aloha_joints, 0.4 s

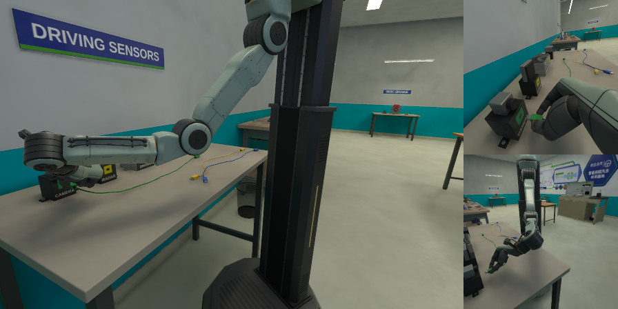R joints -1 35 60 -54 -109 153, 667 -198 60, 33 -58 -74, -87 -50 0, 4, tips 22 39 148, 21 71 150, 8 54 76, -14 52 67. Torso joints 637. Base. Camera 601 628 351, -52 -81 -26, -85 53 3
[-0.015, 0.617, 1.050, -0.935, -1.898, 2.675, 0.04, 0.022, 0.039, 0.148, 0.021, 0.071, 0.150, 0.008, 0.054, 0.076, -0.014, 0.052, 0.067, 0.637, 0.000, 0.000, 0.000]

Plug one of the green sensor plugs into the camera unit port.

[0.010, 0.640, 1.027, -0.913, -1.881, 2.644, 0.00, 0.023, 0.047, 0.146, 0.022, 0.063, 0.148, 0.008, 0.053, 0.076, -0.013, 0.052, 0.067, 0.637, 0.000, 0.000, 0.000]
